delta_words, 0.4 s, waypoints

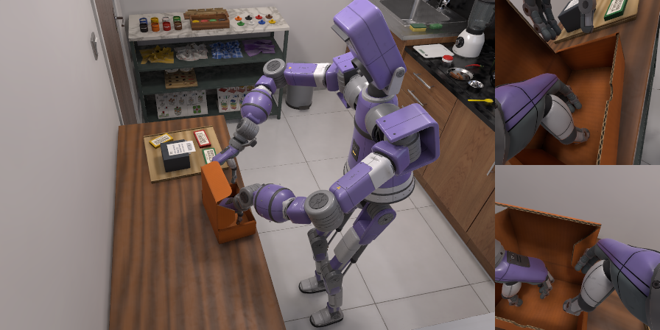R -68 1063 1066, 4 90 -43, -96 -8 -26, 59, tips 15 9 125, 20 81 125, 4 85 125, -13 85 121. L -33 1171 969, 6 100 -3, 87 -7 -49, 39, tips 15 -19 124, 21 -73 125, 4 -74 125, -13 -75 122. Base. Camera 2030, 2 67 74, 100 -2 0

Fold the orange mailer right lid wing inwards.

R left 19 up 3 away 38 tipaway 0 open 1t500500500i502502501m500500500r500500500 L right 1 down 10 near 1 tipnear 1 tipright 1 open 10t500500500i500485501m500495502 B500500500
